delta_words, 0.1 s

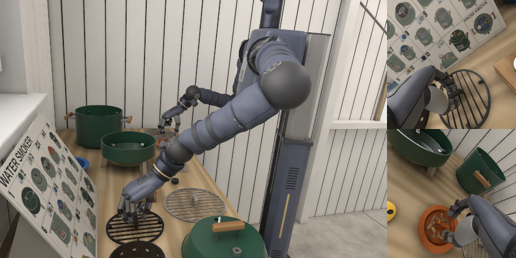R -78 434 1295, 0 100 0, -97 0 -26, 35, tips 15 22 124, 23 72 126, 7 72 125, -10 40 66, -21 39 60. L -114 466 666, 0 100 0, 95 0 32, 20, tips 15 -29 125, 23 -64 126, 6 -65 126, -10 -40 67, -22 -39 60. Base. Camera 1251, 3 30 95, 100 -8 0

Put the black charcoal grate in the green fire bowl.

R right 0 close 1t500500500i500500500m500500500l500500500 L down 9 tipaway 0 close 10t500495500i500507500m500506500r500500500l500500500 B500500500
